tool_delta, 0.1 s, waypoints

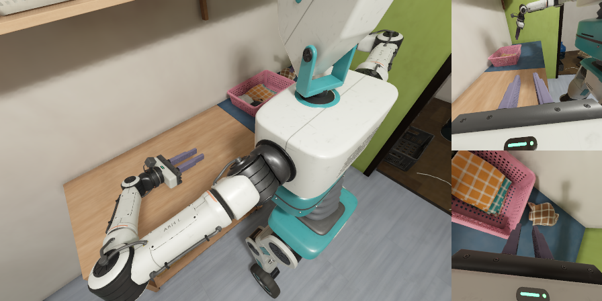R 345 608 1150, -9 86 51, 54 -39 75, 29. L -166 595 511, 68 24 69, 71 0 -70, 33. Base. Camera 773, -7 75 66, 100 9 0

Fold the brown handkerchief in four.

R490525521501498530503 L500500500500499500500
